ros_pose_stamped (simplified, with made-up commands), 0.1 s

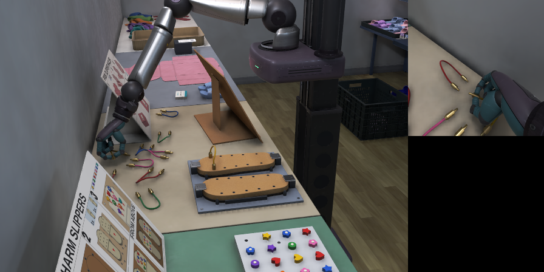R 662 127 23, -11 26 -96, 97 23 -5, 1, tips 17 35 106, 19 56 108, 7 45 62, -10 42 56, -22 42 51. Base. Camera 495 1451 689, -10 -90 -42, -99 13 -4
pose: {position: {x: 0.6620, y: 0.1266, z: 0.0230}, orientation: {x: -0.617, y: -0.774, z: -0.069, w: 0.123}}
gripper: {position: 0.0006}
thumb: {thumb_x: 0.0170, thumb_y: 0.0350, thumb_z: 0.1063}
index: {index_x: 0.0192, index_y: 0.0558, index_z: 0.1078}
middle: {middle_x: 0.0067, middle_y: 0.0453, middle_z: 0.0623}
ring: {ring_x: -0.0104, ring_y: 0.0424, ring_z: 0.0556}
little: {little_x: -0.0218, little_y: 0.0415, little_z: 0.0506}
base: {forward: 0.0000, left: 0.0000, turn_left: 0.000}

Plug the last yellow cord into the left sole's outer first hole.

pose: {position: {x: 0.6158, y: 0.1712, z: 0.0507}, orientation: {x: -0.570, y: -0.817, z: 0.012, w: 0.084}}
gripper: {position: 0.0000}
thumb: {thumb_x: 0.0190, thumb_y: 0.0441, thumb_z: 0.1018}
index: {index_x: 0.0204, index_y: 0.0473, index_z: 0.1028}
middle: {middle_x: 0.0067, middle_y: 0.0447, middle_z: 0.0630}
ring: {ring_x: -0.0106, ring_y: 0.0425, ring_z: 0.0555}
little: {little_x: -0.0214, little_y: 0.0415, little_z: 0.0505}
base: {forward: -0.0001, left: 0.0001, turn_left: 0.000}
